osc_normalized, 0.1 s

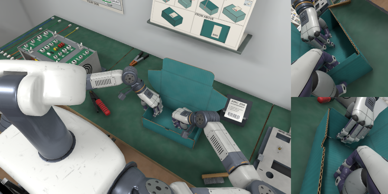R 503 -77 16, 4 13 -99, 24 96 14, 0, tips 21 44 80, 17 48 124, 6 44 75, -10 40 66, -22 38 59. L 494 62 32, 1 -1 -100, -7 100 -1, 17, tips 15 -33 122, 21 -65 125, 4 -66 125, -12 -65 121, -27 -64 109. Base. Camera -25 -306 913, 51 39 -77, 55 -83 -5

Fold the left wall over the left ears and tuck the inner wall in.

[0.000, 0.000, 0.000, 0.000, 0.000, 0.000, 1.00, 0.000, 0.000, 0.000, 0.000, 0.009, 0.006, 0.000, 0.000, 0.000, 0.000, 0.000, 0.000, 0.000, 0.000, 0.000, -0.002, 0.012, -0.001, 0.000, 0.000, 0.000, 1.00, 0.000, -0.006, -0.003, 0.001, 0.010, -0.006, 0.000, 0.004, -0.007, 0.000, 0.008, 0.000, 0.000, 0.009, 0.000, 0.000, 0.000, 0.000]
